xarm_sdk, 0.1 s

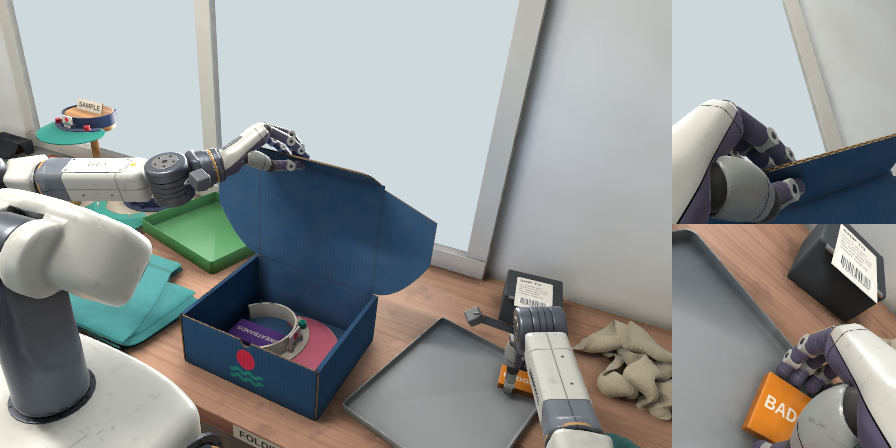R 652 -412 23, 0 0 -100, 100 6 0, 58, tips 15 10 125, 21 83 125, 4 83 125, -13 83 121, -27 84 111. L 583 20 380, 61 -68 -41, -50 7 -86, 0, tips 17 -41 124, 22 -56 126, 4 -55 126, -13 -54 122, -28 -51 110. Camera -184 -413 739, 80 37 -48, 45 -89 6
right.set_servo_cartesian([651.7, -412.5, 22.5, 179.8, -0.1, 93.6])
right.set_gripper_position(518)
right.move_thumb(15.3, 9.6, 124.6)
right.move_index(21.3, 82.9, 125.5)
right.move_middle(4.0, 83.1, 125.3)
right.move_ring(-12.9, 83.3, 121.2)
right.move_little(-26.8, 83.8, 110.6)
left.set_servo_cartesian([582.9, 20.4, 380.0, -115.5, -17.6, -129.9])
left.set_gripper_position(0)
left.move_thumb(17.3, -41.4, 124.3)
left.move_index(21.7, -56.1, 125.9)
left.move_middle(3.7, -54.7, 125.9)
left.move_ring(-12.6, -53.7, 121.6)
left.move_little(-28.4, -51.3, 109.7)

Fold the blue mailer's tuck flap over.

right.set_servo_cartesian([651.9, -412.6, 22.3, 179.8, -0.1, 93.6])
right.set_gripper_position(452)
right.move_thumb(15.3, 13.6, 124.6)
right.move_index(21.3, 77.9, 125.5)
right.move_middle(4.0, 78.1, 125.3)
right.move_ring(-12.9, 78.3, 121.3)
right.move_little(-27.5, 85.6, 109.4)
left.set_servo_cartesian([583.4, 20.2, 379.3, -115.4, -17.9, -130.0])
left.set_gripper_position(30)
left.move_thumb(17.3, -38.4, 124.3)
left.move_index(21.7, -59.1, 125.9)
left.move_middle(3.7, -57.7, 125.9)
left.move_ring(-12.6, -57.7, 121.6)
left.move_little(-28.4, -54.3, 109.7)
